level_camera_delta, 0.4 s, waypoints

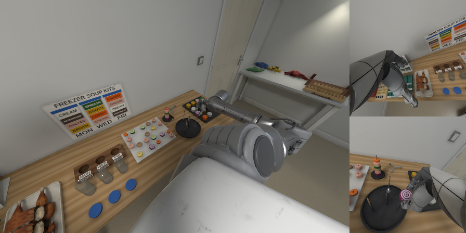R 177 580 669, -29 96 -6, -18 0 98, 21, tips 14 25 134, 16 76 135, 7 48 68, -11 47 60. L -423 129 30, 0 100 0, 86 0 -51, 104, tips 9 10 133, 25 -112 135, 6 -113 135, -11 -113 131. Base. Head -59 43. Camera 764, 0 68 73, 100 0 0

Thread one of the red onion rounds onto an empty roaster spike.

R500509499500500500485t500512498i501489498m500500500r500500500 L500500500500500500500 B500500500
